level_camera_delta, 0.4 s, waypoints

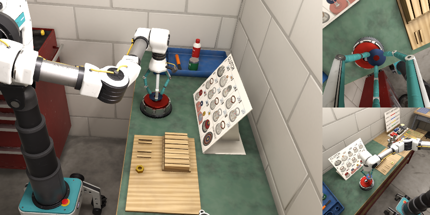R 32 859 1119, 0 100 0, -86 0 -52, 49, tips 0 -29 199, 28 16 200, -27 15 199. Base. Camera 977, 4 64 77, 100 -7 0

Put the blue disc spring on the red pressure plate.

R506505543500492499485t500514497i480488494m520488494 B500500500
